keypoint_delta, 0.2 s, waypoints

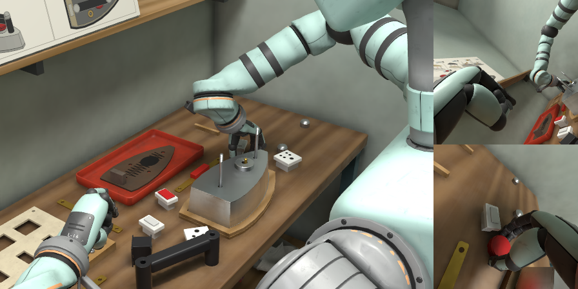R 76 637 1080, 0 100 0, 81 0 59, 33, tips 13 16 105, 20 61 106, 6 62 106. L -134 484 665, 18 53 83, -11 85 -51, 0, tips 18 -37 67, 15 -39 104, 5 -37 62. Base. Camera 650, 1 49 87, 100 -3 0

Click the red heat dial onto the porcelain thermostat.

R500502500514499510486499490t502522493i498490497m499493496 L500500500t500500500i500499501m500500500
